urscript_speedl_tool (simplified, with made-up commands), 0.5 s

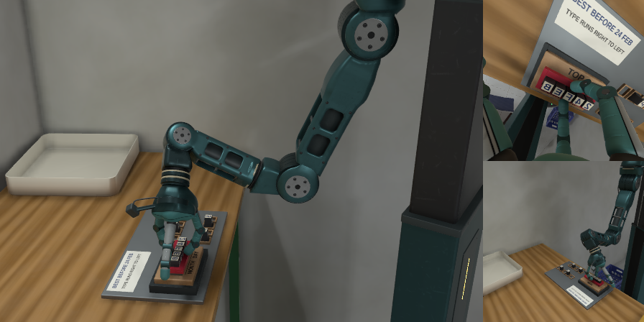R -144 704 1103, -1 100 0, 11 0 99, 90, tips 0 -115 131, 19 11 152, -20 11 152. Base. Camera 780, 0 41 91, 100 1 0

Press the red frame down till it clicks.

speedl(in_tool([0.000, 0.000, 0.012, 0.00, 0.00, 0.00]), a=5)
rq_move(109)
set_thumb([0.000, 0.000, 0.000])
set_index([-0.005, -0.002, 0.003])
set_middle([0.011, -0.006, -0.001])
set_base([0.000, 0.000, 0.000])
